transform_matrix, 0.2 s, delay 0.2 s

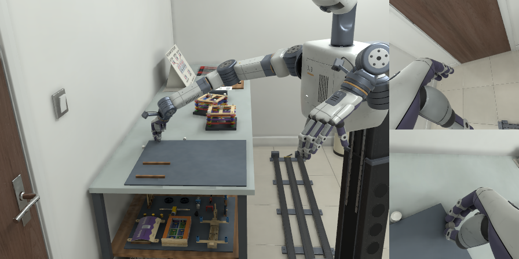R 570 -657 22, 2 -4 -100, 16 -99 4, 8, tips 15 34 125, 23 57 126, 6 57 125, -10 40 65, -21 39 58. L 374 388 368, 0 0 -100, -100 0 0, 96, tips 15 12 123, 21 -106 124, 4 -106 125, -13 -107 122, -28 -104 102. Base. Camera 898 1110 761, -26 -89 -37, -95 30 -6
right matrix: 0.987 0.159 0.019 0.570 0.160 -0.986 -0.042 -0.657 0.012 0.045 -0.999 0.022; gripper: 0.008; thumb: 0.015 0.034 0.125; index: 0.023 0.057 0.126; middle: 0.006 0.057 0.125; ring: -0.010 0.040 0.065; little: -0.021 0.039 0.058
left matrix: 0.001 -1.000 0.000 0.374 -1.000 -0.001 -0.001 0.388 0.001 0.000 -1.000 0.368; gripper: 0.096; thumb: 0.015 0.012 0.123; index: 0.021 -0.106 0.124; middle: 0.004 -0.106 0.125; ring: -0.013 -0.107 0.122; little: -0.028 -0.104 0.102
base: 0.000 0.000 0.000

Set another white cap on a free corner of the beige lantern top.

right matrix: 0.987 0.159 0.019 0.570 0.160 -0.986 -0.042 -0.658 0.012 0.045 -0.999 0.026; gripper: 0.005; thumb: 0.015 0.035 0.124; index: 0.023 0.057 0.125; middle: 0.006 0.056 0.126; ring: -0.010 0.040 0.064
